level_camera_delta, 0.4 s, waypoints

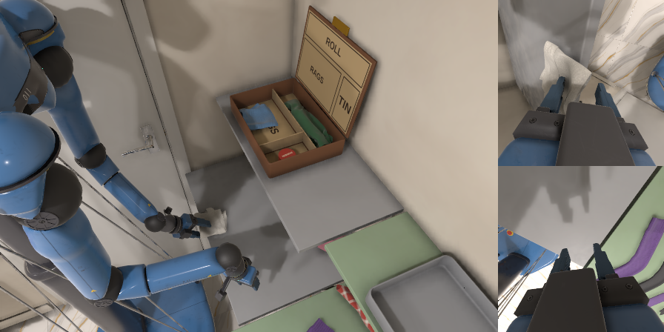R -60 1083 439, 19 98 7, 90 -15 -41, 46. L -254 1205 714, 63 73 27, -67 68 -28, 60. Base. Camera 1196, -4 75 65, 100 5 0

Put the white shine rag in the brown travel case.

R500500500 L480499493500500500499 B500500500
